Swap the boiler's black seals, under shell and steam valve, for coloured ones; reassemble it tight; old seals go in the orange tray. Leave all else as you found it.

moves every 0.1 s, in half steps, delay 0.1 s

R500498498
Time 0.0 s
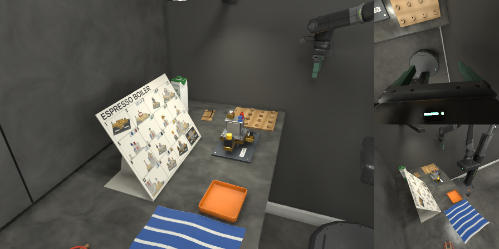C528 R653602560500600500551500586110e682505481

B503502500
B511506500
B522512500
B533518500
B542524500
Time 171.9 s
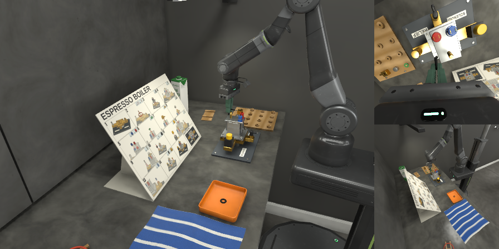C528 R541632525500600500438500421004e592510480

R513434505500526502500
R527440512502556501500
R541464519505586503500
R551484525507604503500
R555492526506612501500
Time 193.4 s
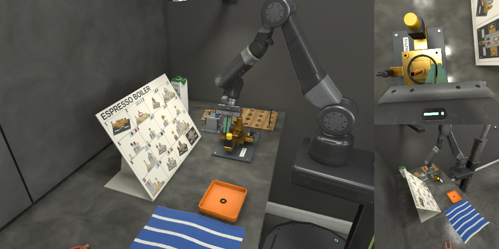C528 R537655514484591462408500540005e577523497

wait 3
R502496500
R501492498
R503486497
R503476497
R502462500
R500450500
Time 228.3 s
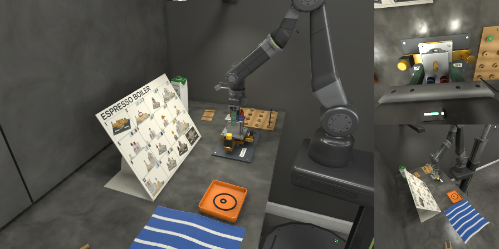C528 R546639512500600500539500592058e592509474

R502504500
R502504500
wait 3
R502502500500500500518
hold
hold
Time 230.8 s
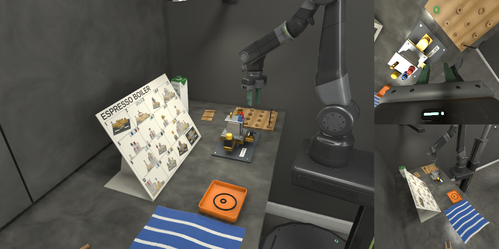C528 R572627530503600492592501539024e608505477

R596536568491584498500
R591536565492580500500
R571538549494562499500
R547536532498542499500
R522522515500520498500
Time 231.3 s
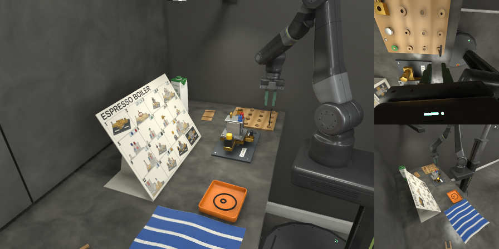C528 R596636546495599485595501469024e611509494

R507508504502506500500
hold
hold
R500498498500500500500
hold
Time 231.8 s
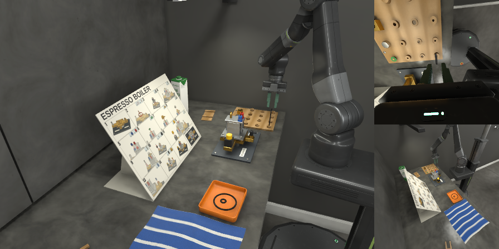C528 R599639548493599485592500460024e611510498

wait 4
R499516494
R498530492
R498536492
R498532492
R499520494
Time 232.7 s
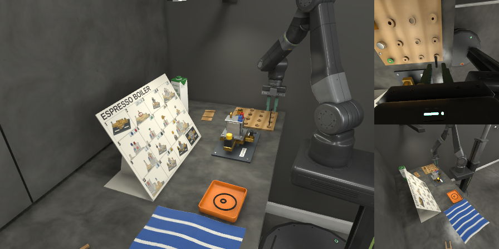C528 R598645547494599485592500460024e610512501

hold
hold
R501498498500500500476
hold
R500500498
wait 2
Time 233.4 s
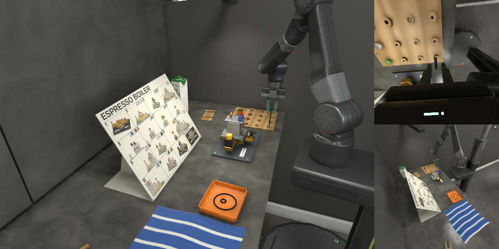C528 R598647547494599485592500460015e609513503

hold
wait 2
R502484500
R502468501
R502462501
R500458500502496500500
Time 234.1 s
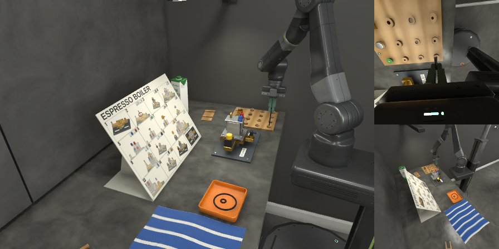C528 R598644547494599485592500460004e610512501

R500432500504474499500
R501404498504450499500
R496400493504440499500
R484416483506438499500
R454450463506438499500
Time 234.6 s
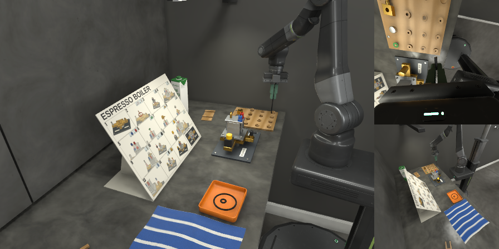C528 R598625547498599487599501489004e615506486

R428480445506438501500
R413496434504436501500
R408498431505434503500
R407500429505434505500
R407502429503434505500
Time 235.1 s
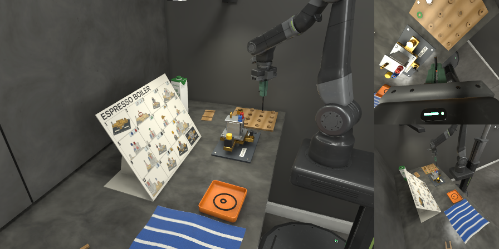C528 R580618534504600494589499547004e614504474

R413506434503436505500
R423516442501438506500
R450534462501446506500
R477548483501458506500
R493536496501476504500
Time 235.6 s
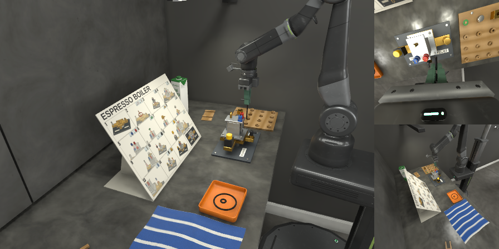C528 R559622518503600499549499587004e609504470

R500514498
hold
hold
hold
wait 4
R500500502
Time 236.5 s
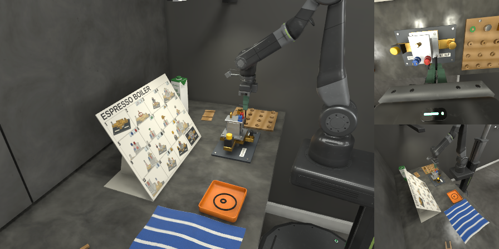C528 R559627518501600500540500592004e606505471

hold
hold
hold
R505506497500534500500
R511514495502568501500
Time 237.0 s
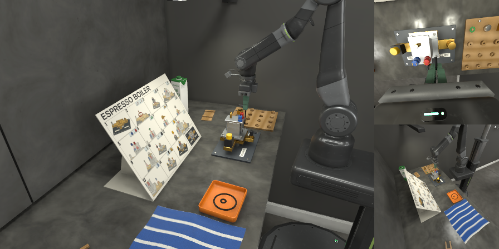C528 R559627518501600500542500591004e606505471

R509520496502568501500
R503522497502550500500
R500518500500526500500
R500512500
R502508500500502500500
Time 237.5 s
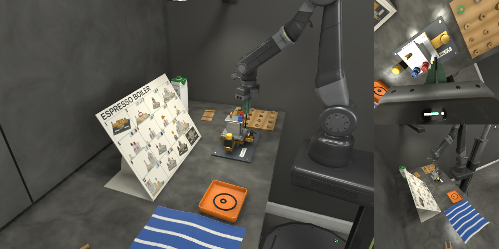C528 R560632518501600500577499564004e604505473

R504508499
hold
hold
R502502500
R502496500
R504496499
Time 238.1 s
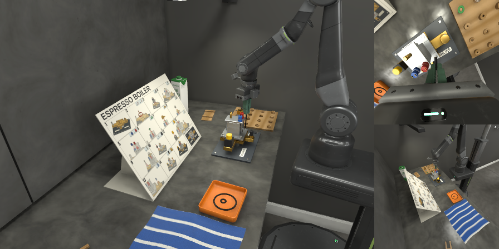C528 R560632518501600500578499563004e604505473

hold
R502502500
R502506500
R502506500
R502508500
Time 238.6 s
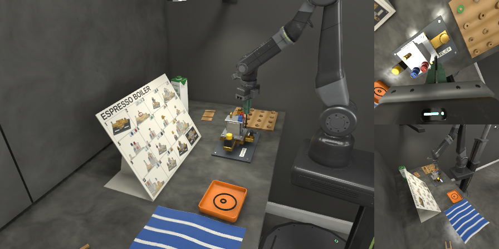C528 R560632518501600500578499563004e604505473

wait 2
R502502500
R502498500
R500496500
hold
R498500500
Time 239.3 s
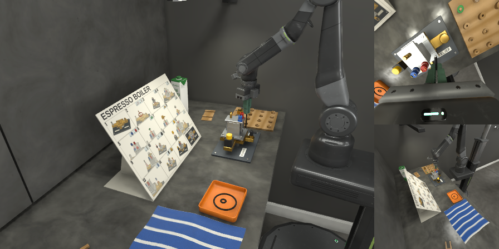C528 R560632518501600500578499563004e604505473

R500506500
R500508500
R502508500
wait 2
R502502500
R502498500
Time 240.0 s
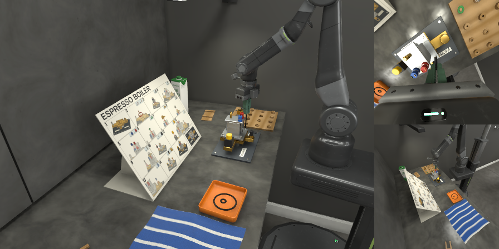C528 R560632518501600500578499563004e603505473

R501496498
R501496496
R501500496
R501506498
R501508498
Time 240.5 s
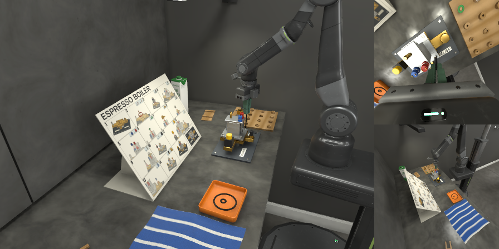C528 R560632517501600500578499563004e604505473

R502506500
R502506500
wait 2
R502500500
R502494500500496500500
R502494500500480500500
R502496500500466500500
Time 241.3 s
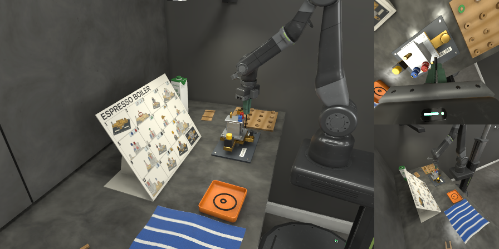C528 R560632517501600500577499564004e604505473

R501502498500474500500
R500506498
R500506500
R500508500
hold
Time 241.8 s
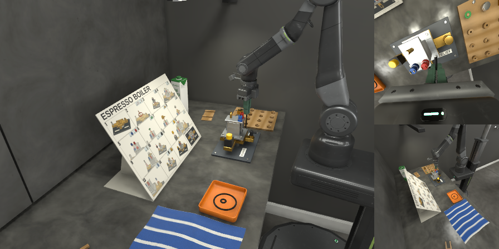C528 R560632517501600500565499576004e604505473

hold
R500502500
R500496500
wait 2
R502502500
R502506500
